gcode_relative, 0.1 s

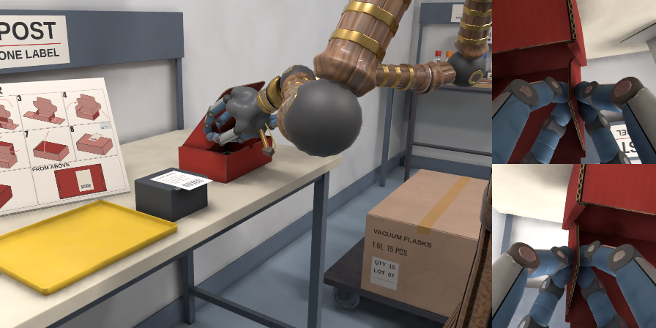R 637 -119 981, 86 8 -51, 23 83 51, 3, tips 0 -12 179, 13 1 179, 0 10 178, -11 -3 178. L 630 97 980, 86 -4 -51, -27 82 -51, 5, tips 0 13 178, 13 -2 178, -1 -12 178, -13 3 179. Base. Camera -103 1083 1264, 52 -80 -29, -84 -54 0

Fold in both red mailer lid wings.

T1 G91 G1 X0.0 Y0.0 Z0.0 A0.0 B0.0 C0.0 S0.0
T2 G91 G1 X0.6 Y1.8 Z0.3 A0.0 B0.0 C0.0 S6.7
T2 M100 (thumb) 0.0 1.3 0.5
T2 M100 (index) 1.7 0.4 0.0
T2 M100 (middle) -0.3 -1.1 0.4
T2 M100 (ring) -1.3 -0.4 0.3
